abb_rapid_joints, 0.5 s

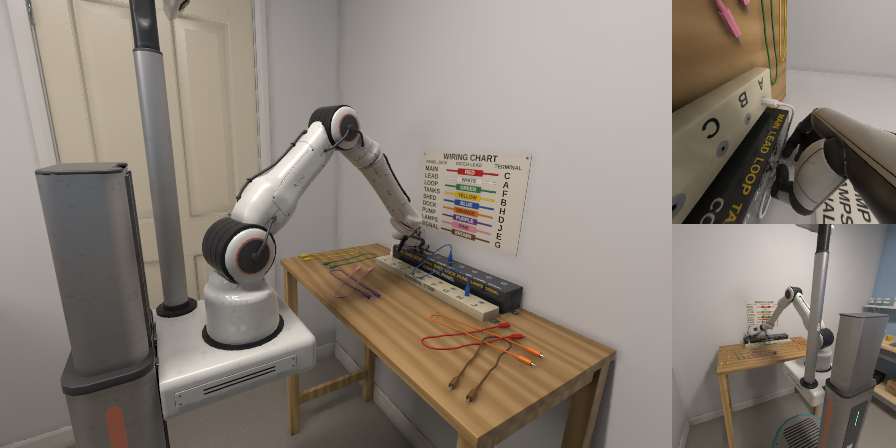R joints -13 40 96 -49 -36 -18, 823 256 81, 83 -1 -55, 2 100 1, 3, tips 25 49 155, 25 85 157, 9 62 104, -14 57 92, -30 56 83. Torso joints 556. Base. Camera -81 -642 472, 48 84 -24, 87 -50 1
MoveAbsJ [-12.5,39.9,96.1,-49.4,-35.5,-17.5], vmax, fine, tool0;
g_MoveTo 3.2;
Set_thumb [24.6,48.9,154.6];
Set_index [25.5,84.8,156.7];
Set_middle [8.9,61.9,104.1];
Set_ring [-13.9,56.9,92.3];
Set_little [-30.1,55.8,83.2];
Set_torso [556.2];
Set_base [0.0,0.0,0.0];

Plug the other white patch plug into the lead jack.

MoveAbsJ [-12.4,37.5,95.6,-54.4,-33.9,-12.8], vmax, fine, tool0;
g_MoveTo 3.4;
Set_thumb [24.5,47.9,154.8];
Set_index [25.0,84.2,156.7];
Set_middle [8.8,62.0,105.3];
Set_ring [-13.9,56.9,94.0];
Set_little [-29.9,55.7,84.2];
Set_base [0.0,0.1,0.0];
